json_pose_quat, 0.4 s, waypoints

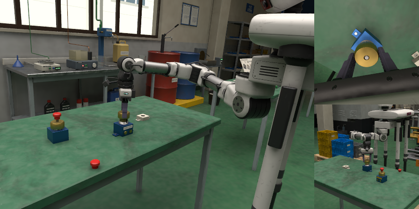R 743 126 97, 0 1 -100, 74 -67 0, 53. Base. Camera 42 879 446, 55 -79 -28, -81 -59 8
{"arm": {"position": [0.743, 0.126, 0.097], "rotation": [0.002, -0.915, -0.404, -0.003], "gripper": 0.053}, "base": [0.000, 0.000, 0.000]}

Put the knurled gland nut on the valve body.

{"arm": {"position": [0.743, 0.126, 0.077], "gripper": 0.043}}
